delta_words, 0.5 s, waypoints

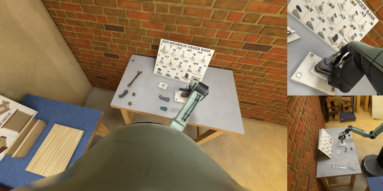R 352 790 518, 6 100 1, 34 -3 94, 7, tips 23 36 129, 27 71 131, 8 54 76, -13 52 67. Base. Camera 1709, 0 85 53, 100 0 0

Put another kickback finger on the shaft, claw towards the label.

R left 1 down 4 tipaway 0 close 7t502506498i500491495m500499501r500500500 B499500500
